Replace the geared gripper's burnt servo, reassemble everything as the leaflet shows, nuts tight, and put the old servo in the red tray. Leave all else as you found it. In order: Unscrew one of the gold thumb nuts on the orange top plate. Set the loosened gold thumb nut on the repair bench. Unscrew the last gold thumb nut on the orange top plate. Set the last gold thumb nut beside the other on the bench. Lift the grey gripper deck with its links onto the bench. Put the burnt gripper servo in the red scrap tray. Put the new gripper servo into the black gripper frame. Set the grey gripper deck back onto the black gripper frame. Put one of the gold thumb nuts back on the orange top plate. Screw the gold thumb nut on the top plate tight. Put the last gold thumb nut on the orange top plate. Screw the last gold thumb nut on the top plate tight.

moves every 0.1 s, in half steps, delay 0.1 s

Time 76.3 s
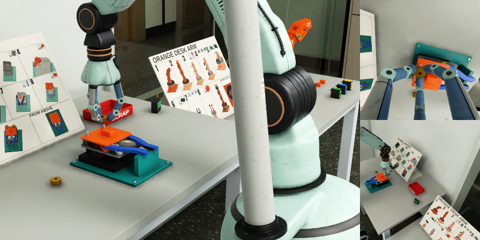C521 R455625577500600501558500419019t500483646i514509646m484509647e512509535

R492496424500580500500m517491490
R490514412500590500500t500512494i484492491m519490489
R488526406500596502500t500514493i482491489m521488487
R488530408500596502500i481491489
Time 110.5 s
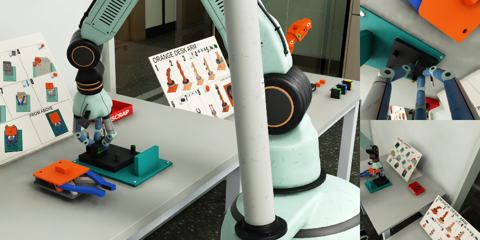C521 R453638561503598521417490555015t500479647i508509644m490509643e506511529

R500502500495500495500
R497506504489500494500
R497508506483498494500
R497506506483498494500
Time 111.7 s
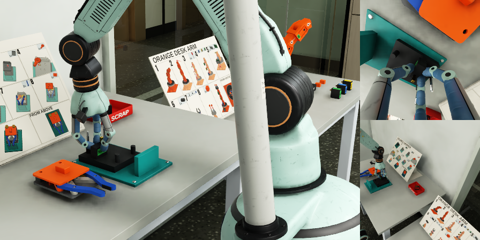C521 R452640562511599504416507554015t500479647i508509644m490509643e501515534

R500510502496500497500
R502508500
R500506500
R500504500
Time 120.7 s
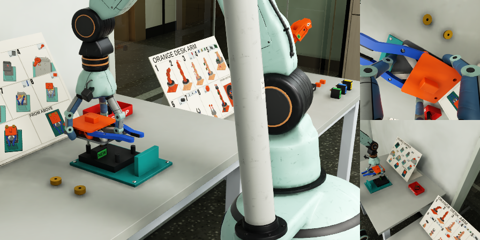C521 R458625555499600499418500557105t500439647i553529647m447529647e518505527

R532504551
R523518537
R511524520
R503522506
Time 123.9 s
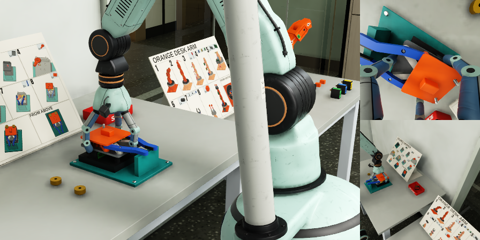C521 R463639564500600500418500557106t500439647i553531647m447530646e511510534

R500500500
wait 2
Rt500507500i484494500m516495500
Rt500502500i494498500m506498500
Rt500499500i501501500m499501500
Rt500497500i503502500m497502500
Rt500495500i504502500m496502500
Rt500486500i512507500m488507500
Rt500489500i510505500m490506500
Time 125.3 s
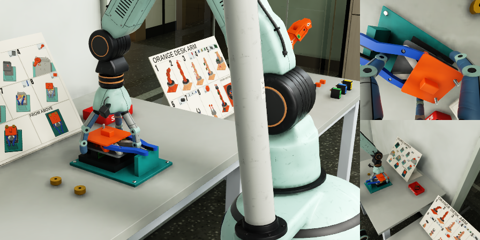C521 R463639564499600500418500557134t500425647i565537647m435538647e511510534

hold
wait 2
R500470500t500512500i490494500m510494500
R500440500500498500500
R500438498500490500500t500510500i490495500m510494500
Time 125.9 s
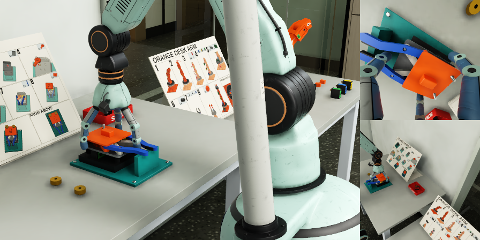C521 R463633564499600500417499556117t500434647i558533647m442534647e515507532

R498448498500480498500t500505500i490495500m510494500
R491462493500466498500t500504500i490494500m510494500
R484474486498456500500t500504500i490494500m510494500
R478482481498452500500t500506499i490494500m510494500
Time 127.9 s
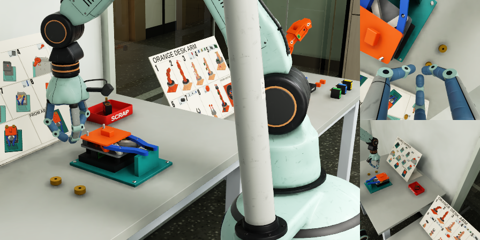C521 R439628542500600500456500410025t500477646i517510645m483510645e506510525

R479518479500452500500
R480522481500452500500t500499500
R482524483500452500500
R484528484500452500500
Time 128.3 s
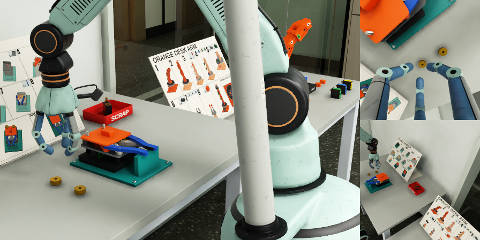C521 R435632537500600500492500400033t500475647i521512647m479512646e501513525

R486530486500452500500
R489532490500452500500
R495532495498456500500
R498530498498468500500
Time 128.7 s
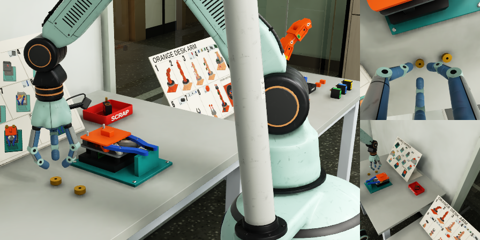C521 R433639535500600500528500404033t500475647i521512647m479512646e496517525

R498524500500484500500
R500514500500494500500
hold
hold
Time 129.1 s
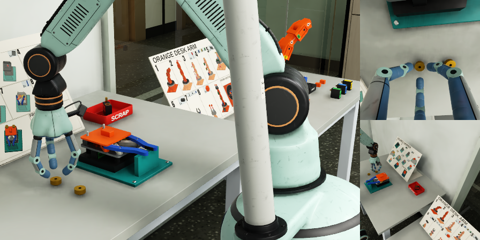C521 R433643535501600500535500406034t500475647i521512647m479512646e494518525

R500500500
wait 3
R500516500502500502500
R498530500
R498530500
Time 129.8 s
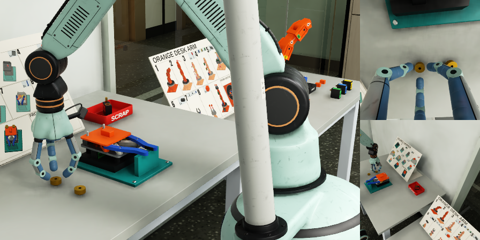C521 R432646535500600500535501406034t500475647i521512647m479512646e492520525

R498520500
R500510500
hold
hold
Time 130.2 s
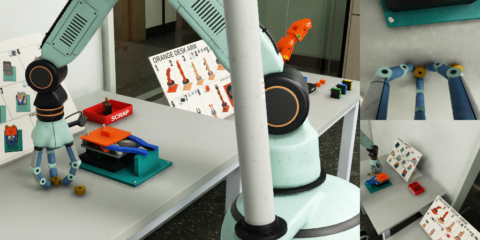C521 R432649535500600501535501406034t500475647i521512647m479512646e491521526

hold
Rt500506500i495497500m504498500
hold
Rt500506500i495497500m504498500
Rt500506500i495497500m504498500
Rt500506500i495497500m504498500
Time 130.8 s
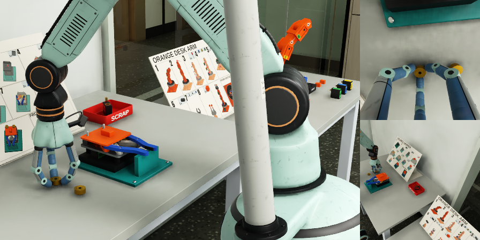C521 R432649535499600501535501406023t500481647i517510647m483510647e491521526

Rt500502499i498499499m501500500
Rt500507496i491495495m508495496
Rt500513493i483490490m516491491
Rt500517491i479487487m521488487
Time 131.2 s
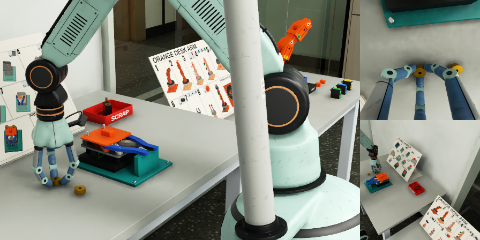C521 R432649535500600501535501406020t500483647i516510647m484510647e491521526

Rt500514494i483489490m517490490
Rt500511495i486491492m514491492
Ri486492492
hold
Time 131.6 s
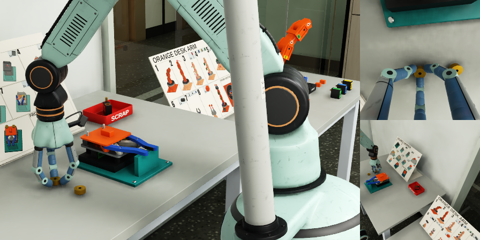C521 R432649535500600501535501406019t500483647i515509647m484509646e491521526

hold
R502480502500496500500
R505458507500490500500
R513444526500482500500
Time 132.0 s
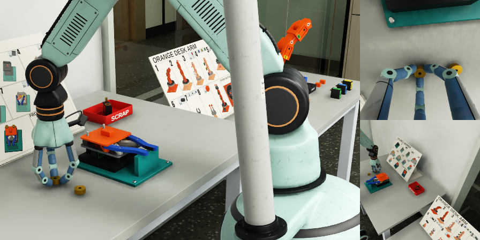C521 R432646535499600501537501407019t500483647i515509646m484509646e493519525

R522440545500474498500
R530440563500468498500
R535442573500466498500t500512494m516492491
R536444575500466498500
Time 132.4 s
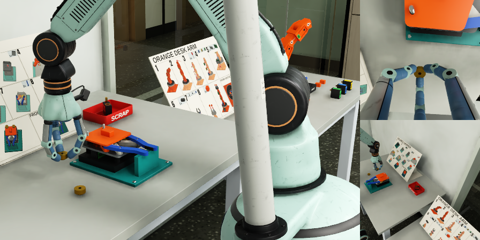C521 R438633546499600500556501417019t500483647i515509646m484509646e503513528

R535448573500466500500t500514493i483490490m518490490
R530464563500470500500t500515493i481489489m519489489
R526482550500478498500t500513494i483490490m517490490
R514502530502486498500t500511495i485491492m515491492
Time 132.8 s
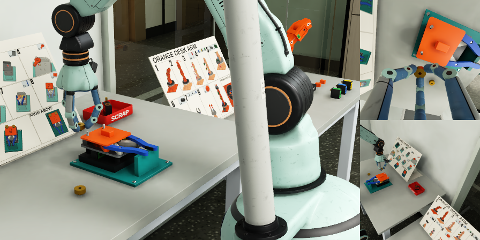C521 R445624561499600500574501432019t500484646i515509646m484510646e510510531

R506516513502492498500i486492492m514491492
R501514504
hold
hold
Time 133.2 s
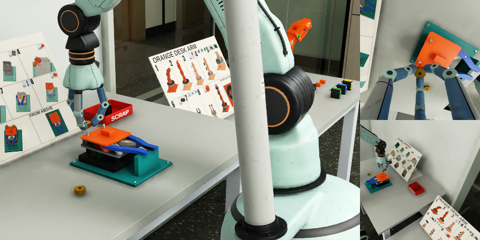C521 R446626564500600501577500436019t500483646i515509646m484509646e509510532

hold
hold
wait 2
R501506506498500502500
R502512512
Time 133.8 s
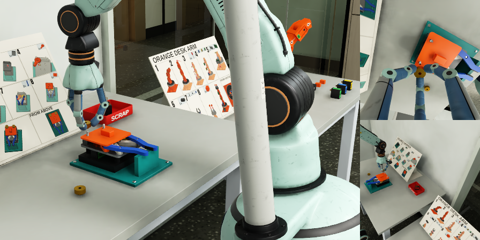C521 R446626565500600500577501436019t500483646i515509646m484509646e509511533

R503514510
R501514506
R500512502
R500510500
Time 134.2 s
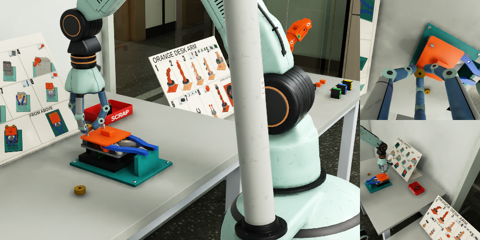C521 R446629566499600500577500436019t500483646i515509646m484509646e507512534

R500506500
hold
hold
R500504500
R500508500498506500500
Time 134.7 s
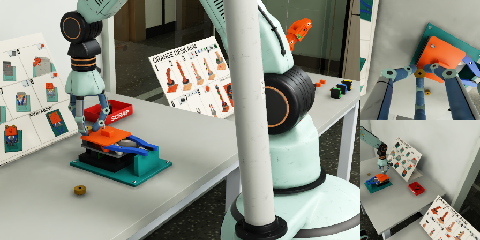C521 R446630566499600500577501436019t500483646i515509646m484509646e507512534

R500506500498546500500
R500502500500588500500
R500500500500606500500t500512494i483492491m516490491
R498500500500608500500t500514493i481491489m518488489
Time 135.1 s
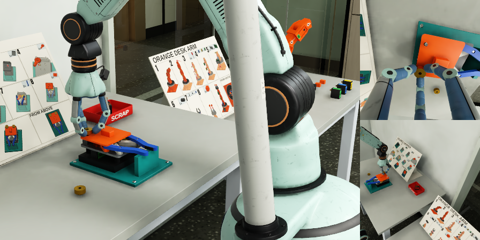C521 R447631566499600499541500409019t500483646i516509646m485510646e506512535

R498502500500610500500t500516492i479490488m519487488
R498500500500612500500i479489488
R498500500500608500500
R498500500500610500500
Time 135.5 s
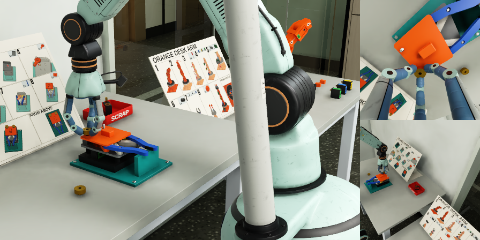C521 R447631566499600500460499408019t500484646i515509646m485510646e506512534

R498500500500610500500
R498500500500610500500
R498500500500610500500
R498500502500610502500
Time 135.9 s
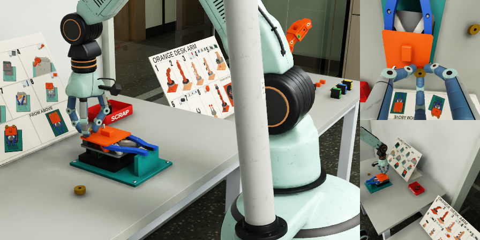C521 R447631566500600500405500468019t500483646i515509646m485510646e506512534

R498500502500610502500
R498500502500612500500
R498500502500610500500
R500500502500610500500
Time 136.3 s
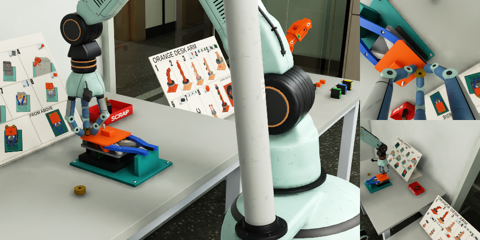C521 R446631566500600500413500549019t500483646i515509646m485509646e506512534

R500500502500610502500
R500500502500610500500
R500500500500610500500
R500500500500610500500
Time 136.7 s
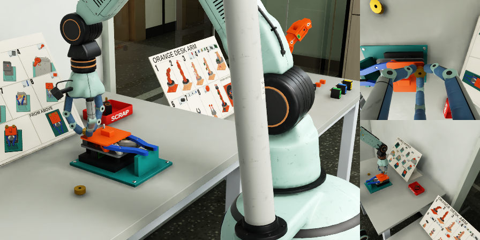C521 R446631566500600499479501598019t500483646i515509646m484509646e506513534

R502500500500610500500
R502500500500610500500
R502500500502610500500
R502500498502610500500
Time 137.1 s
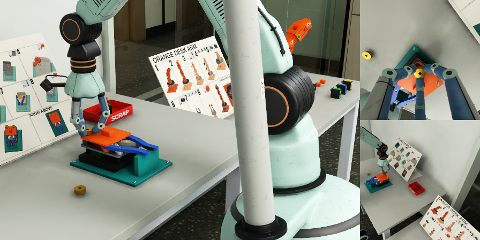C521 R446631566500600499558501581019t500483646i515509646m485509646e506512534

R500500498500610500500i479491488m519487488
R500500498500610500500
R500500498500612500500
R500500498500602500500
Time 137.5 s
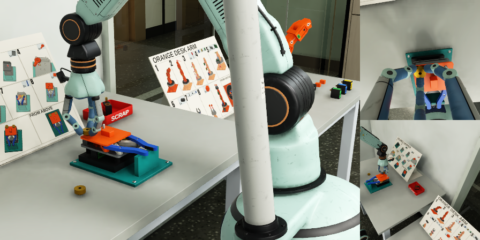C521 R446631566500600500599500510019t500484646i515509646m485509646e506513534

R500500498500562500500
R501500496500522500500
hold
hold
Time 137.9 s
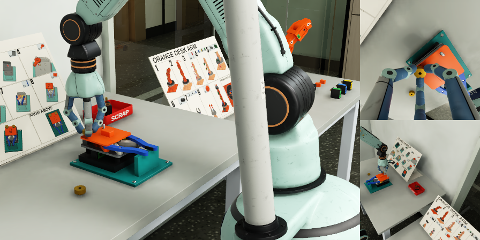C521 R446631566500600500596500472019t500483646i515509646m485509646e506512534

Rt500512495i484492492m515490492
R500498498500488500500t500504499i494497498m505496498
R500496498500448500500t500499500i501501500m499500500
R501494496500404500500t500497500i503502500m498502500
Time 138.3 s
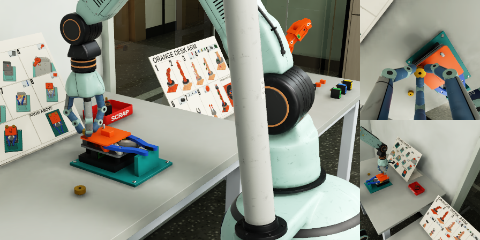C521 R446631566500600500599500488021t500482647i516510647m483509647e506512534

R500494498500384498500t500496499i504502499m496503499
R500498500500382498500t500497499
R500500500498382500500t500497500m498501500
R500500500498382500500
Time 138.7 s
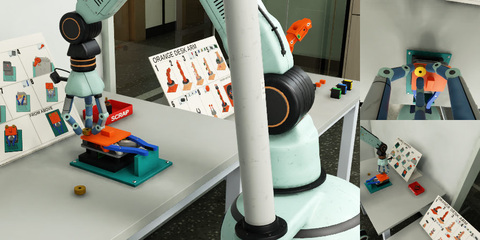C521 R446630566500600500571500570029t500478646i519512646m480512646e507512534

R500500500500384500500i501500500
R500500500500382500500t500499500m500500501
R500500500500382500500
R500500500500382500500
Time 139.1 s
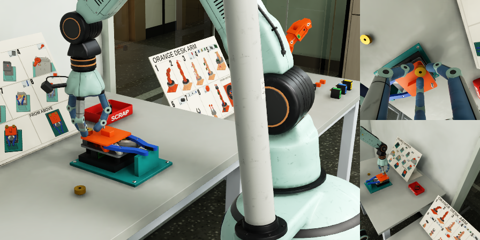C521 R446630566499600500490500600031t500476647i520512646m480512647e507512534

R500500500500382498500
R500500500500384498500
R500500500498384500500
R500498500498384500500
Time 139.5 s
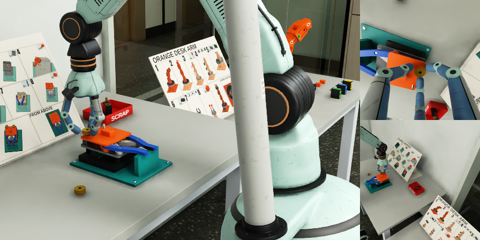C521 R447630566500600500416500554031t500476647i520512646m480512647e507512534

R500498500500382500500
R498500500500382500500
R500500500500382498500
R500500500500382498500
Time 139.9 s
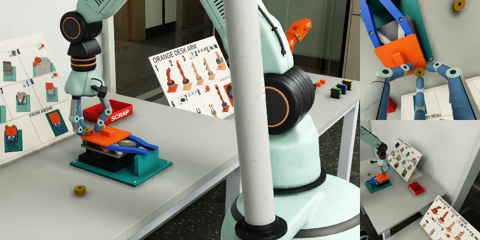C521 R446630566500600500405500468031t500476647i520512646m480512647e507512534

R500500500500382500500
R500500500500384500500
R500500500500384500500
R500500500500382500500
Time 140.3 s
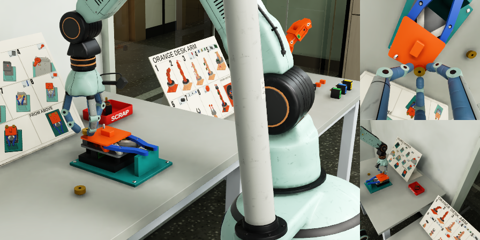C521 R446630566500600500465500406031t500476647i520512646m480512647e507512534

R500504500500382500500
R500506500500390500500
R500504500500434500500
R500502500500478500500
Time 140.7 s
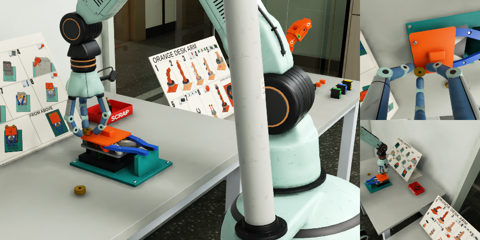C521 R446631566500600500538500407031t500476647i520512646m480512647e506512534

hold
hold
Rt500505500i496498500m505497500
R500500500500502500500
Rt500505500m505497499
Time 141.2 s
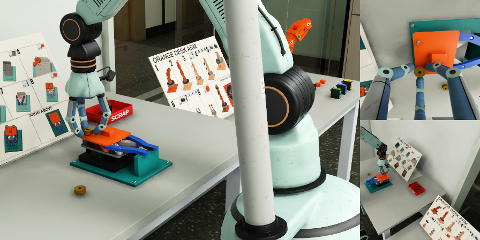C521 R446631566500600500538500408025t500480647i518511646m483510647e506512534

R500500500500504500500i496498500m505497499
Rt500500499m501499500
R500500500500502500500t500504498i497498498m504497498
R500500500500502500500t500510496i490494495m512493494
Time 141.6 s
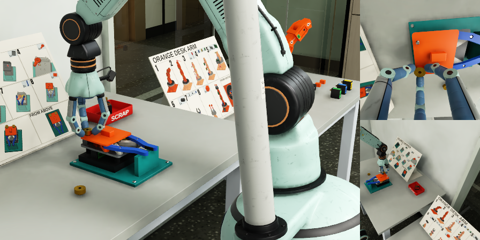C521 R446631566500600500536500407022t500480646i516509647m484509647e506512534

R500500500500512500500t500513495i486492492m515491491
R500500500500552500500
R502498500500594500500
R502498500500612500500t500512494i486492492
